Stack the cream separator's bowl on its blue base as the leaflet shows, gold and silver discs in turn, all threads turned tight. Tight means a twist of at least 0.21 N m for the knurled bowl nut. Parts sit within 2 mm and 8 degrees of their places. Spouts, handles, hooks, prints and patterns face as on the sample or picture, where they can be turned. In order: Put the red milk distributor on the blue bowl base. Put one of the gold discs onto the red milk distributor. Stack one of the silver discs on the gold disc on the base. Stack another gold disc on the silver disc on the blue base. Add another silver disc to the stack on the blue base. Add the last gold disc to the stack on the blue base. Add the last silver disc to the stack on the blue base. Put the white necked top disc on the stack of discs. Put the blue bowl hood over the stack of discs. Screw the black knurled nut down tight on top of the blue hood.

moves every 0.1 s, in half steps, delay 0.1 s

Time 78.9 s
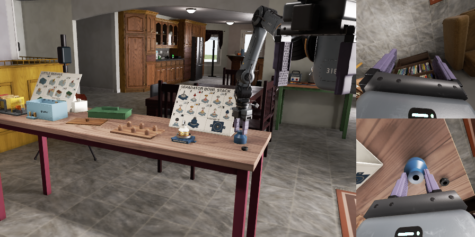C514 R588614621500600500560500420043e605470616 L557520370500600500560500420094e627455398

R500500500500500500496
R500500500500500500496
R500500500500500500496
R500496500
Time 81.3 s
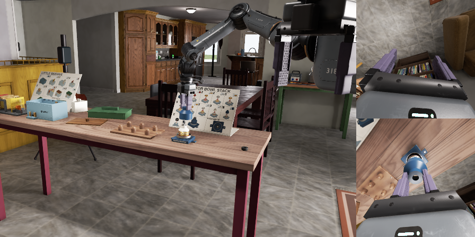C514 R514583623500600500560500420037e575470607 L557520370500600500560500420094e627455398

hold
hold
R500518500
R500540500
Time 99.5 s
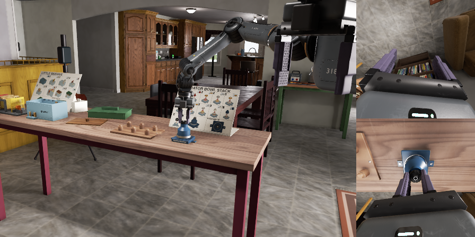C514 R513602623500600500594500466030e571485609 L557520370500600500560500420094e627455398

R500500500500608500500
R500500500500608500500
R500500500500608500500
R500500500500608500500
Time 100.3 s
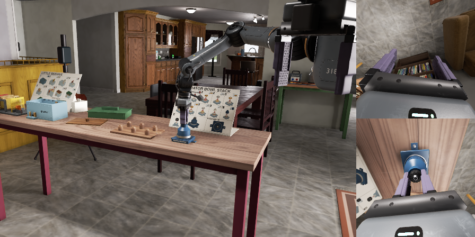C514 R513602623500600500460500408030e574489611 L557520370500600500560500420094e627455399

R500500500500602500510
R500500500500572500507
R500500500500540500500
R500500500500518500500
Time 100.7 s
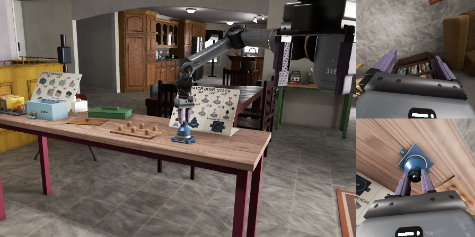C514 R513602623500600500410500456030e575492612 L557520370500600500560500420094e627455399

hold
hold
hold
hold
hold
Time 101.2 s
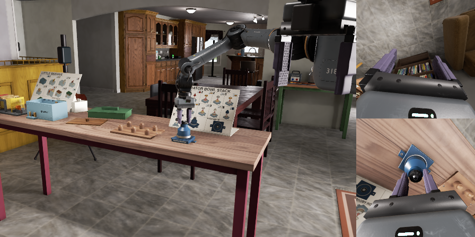C514 R514602623500600500407500463040e575492612 L557520370500600500560500420094e627455398

hold
hold
hold
R500500500500454500500
R500500500500410500500
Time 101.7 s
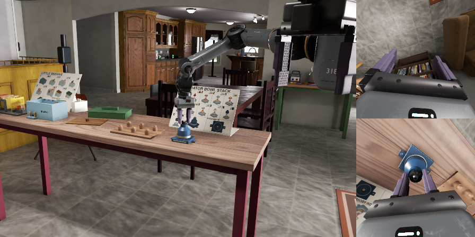C514 R513602623500600500413500451037e575492612 L557520370500600500560500420094e627455398

R500500500500394500500
R500500500500392500500
R500500500500392500500
R500500500500392500500
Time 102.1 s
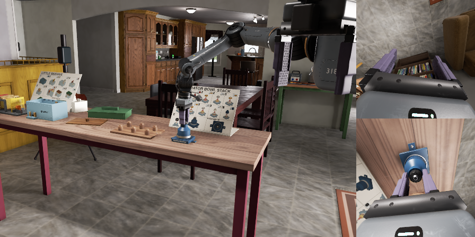C514 R513602623500600500466500406037e574490611 L557520370500600500560500420094e627455398

R500500500500392500500
R500500500500392500500e498494498
R500500500500392500500
R500498500500392500500
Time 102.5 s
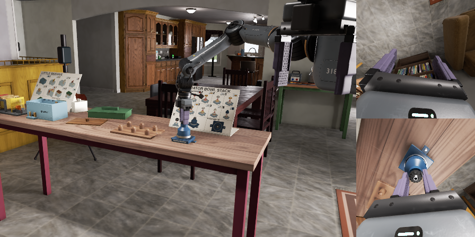C514 R513602623500600500554500416037e573487610 L557520370500600500560500420094e627455399

R500498500500394500500
R500500500500394500500
R500500500500392500500
R500500500500392500500
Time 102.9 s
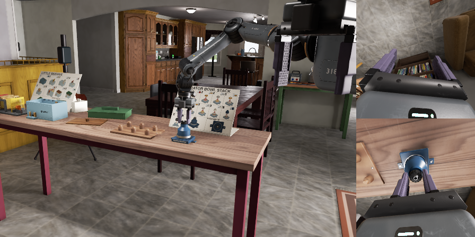C514 R513602623500600500596500472037e571485609 L557520370500600500560500420094e627455399

R500500500500392500500
R500500500500392500500
R500500500500392500500
R500500500500392500500
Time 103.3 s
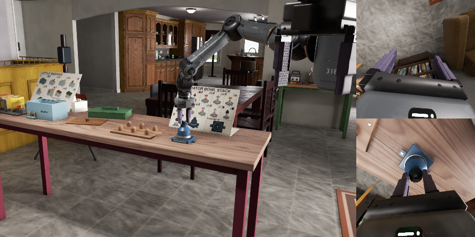C514 R513602623500600500586500551037e569482607 L557520370500600500560500420094e627455399

R500500500500392500500e495490493
R500500500500394500500
R500500500500394500500
R500498500498392500500
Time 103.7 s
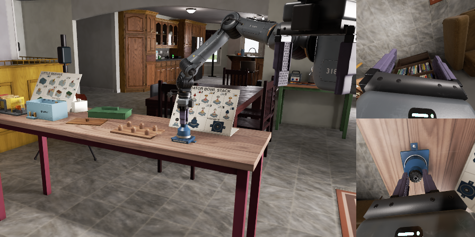C514 R513602623500600500522499598037e567480605 L557520370500600500560500420094e627455399

R500498500498392500500
R500500502500392500500
R500500500500392500500
R500500500500392500500
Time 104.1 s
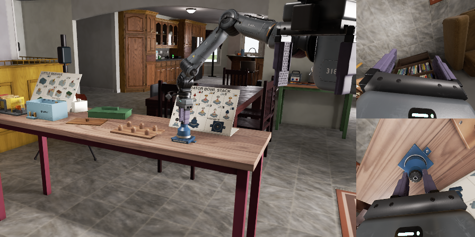C514 R513602623501600500443500582037e564477602 L557520370500600500560500420094e627455399

R500500500500392502500
R500500500498394502500
R502500500500394500500e485492485
R500500500500398500492
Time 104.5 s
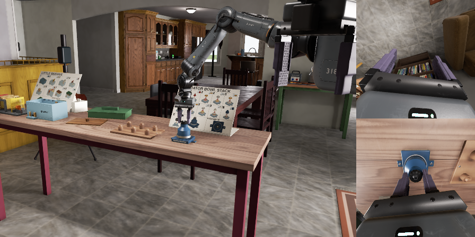C514 R514602623500600500401500515037e560475598 L557520370500600500560500420094e627455399

R500500500500426500500
R500500500500460500500
R500500500500484500500
R500500500500496500492
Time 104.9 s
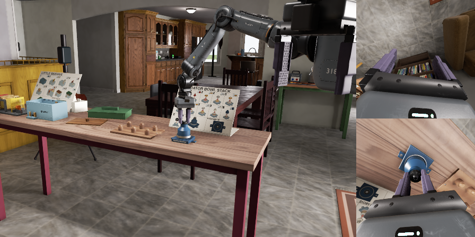C514 R513602623500600500405500468030e557473595 L557520370500600500560500420094e627455399

hold
R500500500500500500492
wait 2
R500500500500546500500
R500500500500592500500
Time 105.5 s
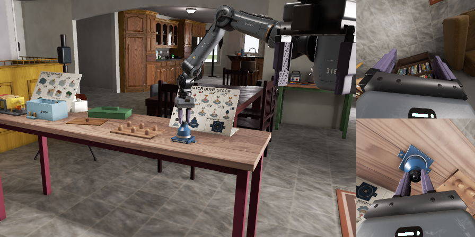C514 R513602623500600500402500481029e558474596 L557520370500600500560500420094e627455399

R500500500500606500500
R500500500500608500500
R500500500500608498500
R500500500500608500500
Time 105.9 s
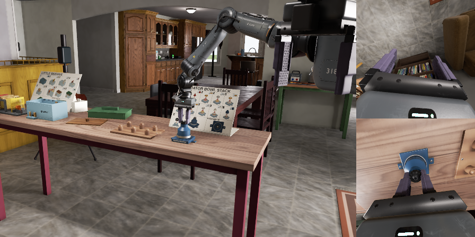C514 R513602623500600500413500550029e561475599 L557520370500600500560500420094e627455399

R500500500500608500500
R500500500500608500500
R500500500500608500500
R500500500500608500500
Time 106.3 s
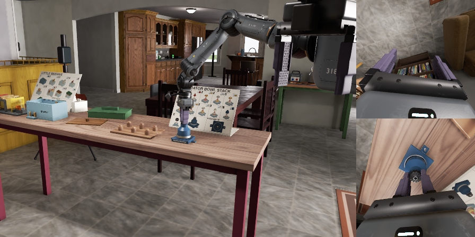C514 R513602623500600500487500599029e565478603 L557520370500600500560500420094e627455399

R500500500498608500500
R500500500498606500500
R500500500500608500500
R500500500500608500500
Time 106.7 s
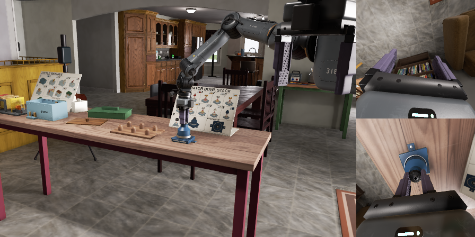C514 R513602623500600500555500583029e567480605 L557520370500600500560500420094e627455399

R500500500498608500500e515516513
R500500500500608500500
R500500500500608500500
R500500500500608500500
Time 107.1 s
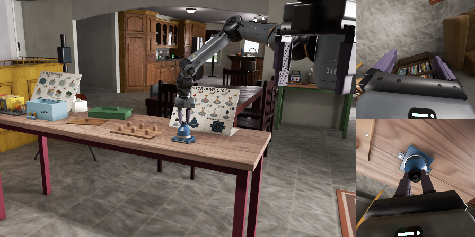C514 R513602623500600500599500516029e570483608 L557520370500600500560500420094e627455398

R500500500500608500500
R500500500500608500500
R500500500500608500500
R500500500500608500500
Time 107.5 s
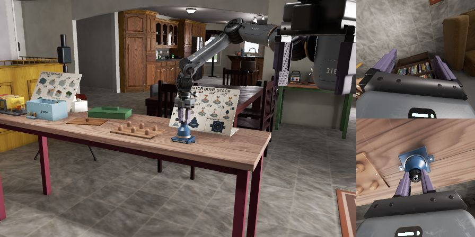C514 R513602623500600500580500439029e571486609 L557520370500600500560500420094e627455398

R500500500500610500500
R500500500500606500500
R500500500500570500500
R500500500500528500500
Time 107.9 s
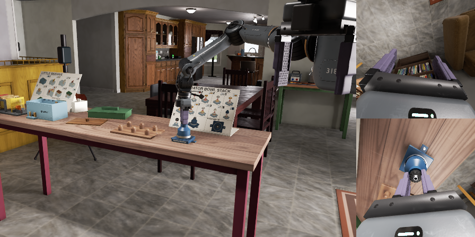C514 R513602623500600500519500402030e573488610 L557520370500600500560500420094e627455398

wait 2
R500500500500504500540
R500500500500504500540
R500498500500504500540
R500498500500504500540
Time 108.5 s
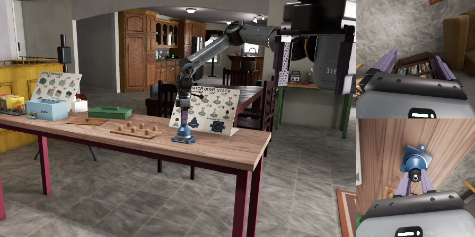C514 R513602623500600500514500401030e573488610 L557520370500600500560500420094e627455398

R500500500500502500540
R500500500500502500540
R500500500500502500529
hold
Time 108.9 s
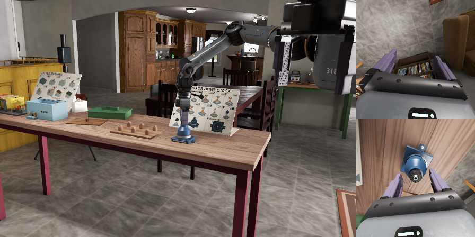C514 R513602623500600500512500401069e573488610 L557520370500600500560500420094e627455398

hold
hold
hold
hold
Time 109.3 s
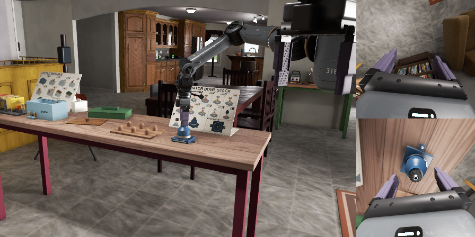C514 R513602623500600500512500401094e573488610 L557520370500600500560500420094e627455398

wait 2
R500488500
R500466500e517492508
R500440500
R500422500
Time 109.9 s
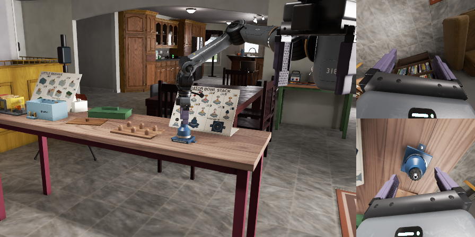C514 R513597623500600500512500401094e576486612 L557520370500600500560500420094e627455399

R500422500
R500438500
R500462500
R500484500
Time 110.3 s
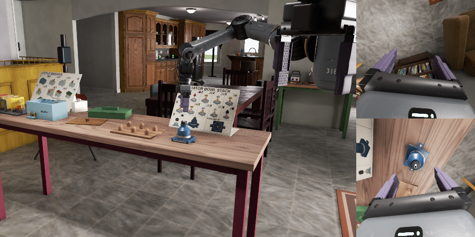C514 R513583623500600500512500401094e580481612 L557520370500600500560500420094e627455399

hold
hold
hold
hold
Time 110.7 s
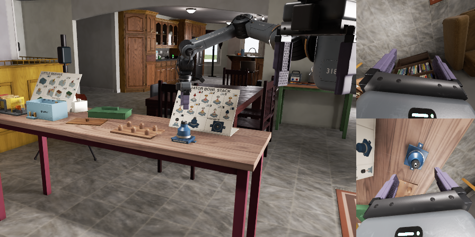C514 R514581623500600500512500401094e580480612 L557520370500600500560500420094e627455399

hold
hold
hold
hold
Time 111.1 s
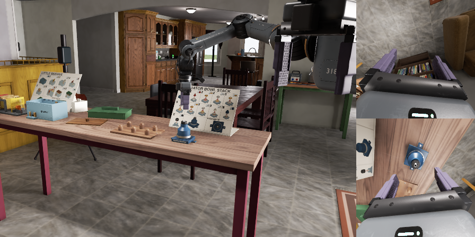C514 R514581623500600500512500401094e580480612 L557520370500600500560500420094e627455399

hold
hold
hold
hold
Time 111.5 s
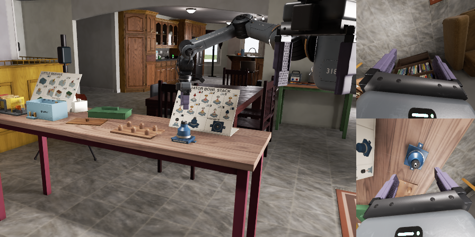C514 R513581623500600500512500401094e580480612 L557520370500600500560500420094e627455399

done
